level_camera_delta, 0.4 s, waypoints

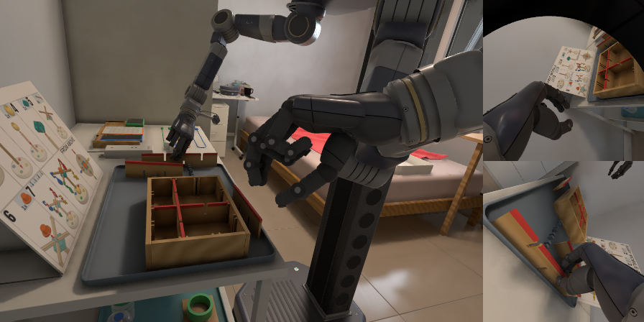R -190 319 839, -43 88 -20, 31 -6 -95, 0, tips 15 39 124, 24 53 126, 7 54 125, -9 40 59, -20 37 55. L 49 128 274, -49 87 -9, 74 36 -57, 20, tips 15 -29 124, 24 -64 125, 7 -65 125, -10 -40 66, -21 -39 60. Base. Camera 1150, 4 35 94, 99 -10 0

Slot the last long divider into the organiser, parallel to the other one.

R503426495500500500501t502518493i498490496m499491496r500500500l500500500 L500500500500500500501t500501500i500500500r500500500l500500500 B500500500
